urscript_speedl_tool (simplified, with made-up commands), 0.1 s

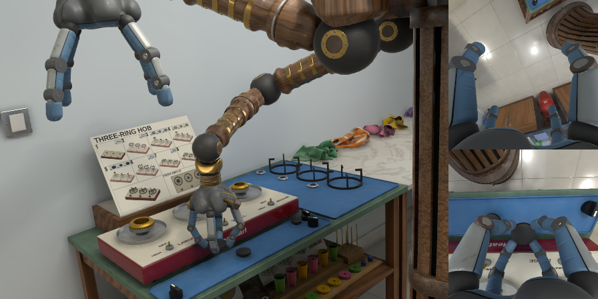R -77 581 1187, 0 100 0, -99 0 12, 50, tips 0 -35 179, 35 0 179, 0 35 179, -35 0 179. L -191 81 717, 0 100 0, 51 0 86, 195, tips 0 110 179, 110 0 179, 0 -110 179, -110 0 179. Base. Camera 661, -2 25 97, 100 10 0

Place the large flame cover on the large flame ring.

right: speedl(in_tool([-0.065, 0.160, -0.122, 0.00, 0.00, 0.00]), a=5)
right: rq_move(209)
right: set_thumb([0.000, 0.000, 0.000])
right: set_index([0.000, 0.000, 0.000])
right: set_middle([0.000, 0.000, 0.000])
right: set_ring([0.000, 0.000, 0.000])
left: speedl(in_tool([0.000, 0.000, 0.000, 0.00, 0.00, 0.00]), a=5)
left: rq_move(0)
left: set_thumb([0.000, 0.000, 0.000])
left: set_index([0.000, 0.000, 0.000])
left: set_middle([0.000, 0.000, 0.000])
left: set_ring([0.000, 0.000, 0.000])
set_base([0.000, 0.000, 0.00])
